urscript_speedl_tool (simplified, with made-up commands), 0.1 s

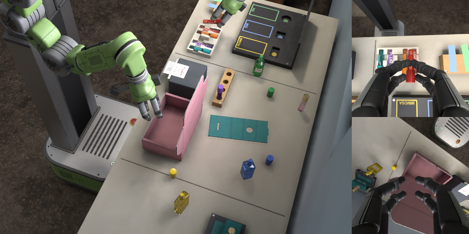R -68 1069 728, 23 97 -9, -17 13 98, 20, tips 18 -18 147, 18 18 147, -18 18 147, -18 -18 147. L 165 1198 1254, -43 89 13, 39 5 92, 0, tips 18 7 146, 18 -6 145, -18 -15 146, -18 18 146. Base. Camera 2094, 0 83 55, 100 0 0

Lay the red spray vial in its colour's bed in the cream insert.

right: speedl(in_tool([0.000, 0.000, 0.000, 0.00, 0.00, 0.00]), a=5)
right: rq_move(215)
right: set_thumb([0.000, 0.000, 0.000])
right: set_index([0.000, 0.000, 0.000])
right: set_middle([0.000, 0.000, 0.000])
right: set_ring([0.000, 0.000, 0.000])
left: speedl(in_tool([-0.020, 0.019, 0.095, 0.00, 0.00, 0.00]), a=5)
left: rq_move(255)
left: set_thumb([0.000, 0.000, 0.000])
left: set_index([0.000, 0.000, 0.000])
left: set_middle([0.000, 0.000, 0.000])
left: set_ring([0.000, 0.000, 0.000])
set_base([0.000, 0.000, 0.00])
